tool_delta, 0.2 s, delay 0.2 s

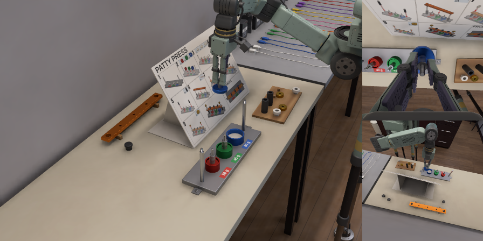R 100 681 1234, -7 100 -1, 51 4 86, 16. Base. Camera 1756, -2 56 83, 100 4 0

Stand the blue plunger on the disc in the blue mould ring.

R440470571495494500495 B500500500
